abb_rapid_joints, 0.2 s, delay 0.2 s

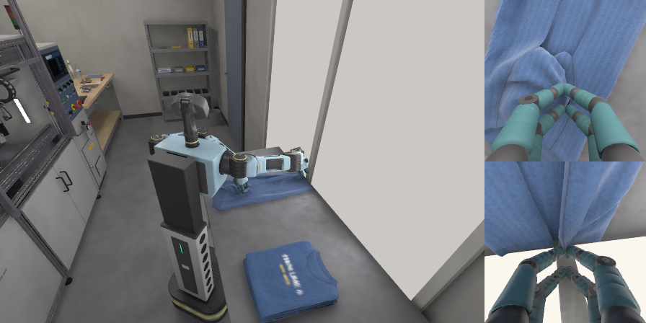R joints 85 56 -109 66 72 -50 -14, 613 -497 882, 38 -28 -88, 78 61 14, 0, tips 18 -6 131, 19 9 131, -19 6 132, -19 -4 132. L joints 82 -16 -105 94 -111 78 -6, 283 -171 887, 19 -8 -98, -50 -87 -3, 0, tips 19 2 131, 19 -7 133, -19 -7 132, -19 7 132. Torso joints 728. Base. Camera -704 -573 1810, 77 32 -56, 38 -92 1
T_ROB_R: MoveAbsJ [84.9,55.9,-109.1,65.5,71.6,-49.9,-13.9], vmax, fine, tool0;
T_ROB_R: g_MoveTo 0.0;
T_ROB_R: Set_thumb [17.8,-6.2,131.2];
T_ROB_R: Set_index [18.6,8.9,131.3];
T_ROB_R: Set_middle [-18.6,5.5,131.9];
T_ROB_R: Set_ring [-18.6,-3.6,132.3];
T_ROB_L: MoveAbsJ [82.0,-16.3,-105.4,93.5,-111.1,77.7,-5.6], vmax, fine, tool0;
T_ROB_L: g_MoveTo 0.0;
T_ROB_L: Set_thumb [18.6,2.0,131.4];
T_ROB_L: Set_index [18.6,-6.8,132.6];
T_ROB_L: Set_middle [-18.6,-7.3,132.4];
T_ROB_L: Set_ring [-18.6,7.4,132.4];
Set_torso [727.8];
Set_base [0.0,0.0,0.0];

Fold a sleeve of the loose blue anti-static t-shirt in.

T_ROB_R: MoveAbsJ [83.0,55.4,-110.0,63.7,72.7,-47.2,-14.3], vmax, fine, tool0;
T_ROB_R: Set_thumb [18.2,22.3,111.6];
T_ROB_R: Set_index [18.6,-31.6,99.6];
T_ROB_R: Set_middle [-18.6,-34.2,98.0];
T_ROB_R: Set_ring [-18.6,37.7,95.7];
T_ROB_L: MoveAbsJ [79.9,-16.7,-107.5,92.6,-113.1,74.9,-4.8], vmax, fine, tool0;
T_ROB_L: Set_thumb [18.0,-26.6,110.7];
T_ROB_L: Set_index [18.6,34.7,97.1];
T_ROB_L: Set_middle [-18.6,35.1,96.7];
T_ROB_L: Set_ring [-18.6,-35.0,96.8];
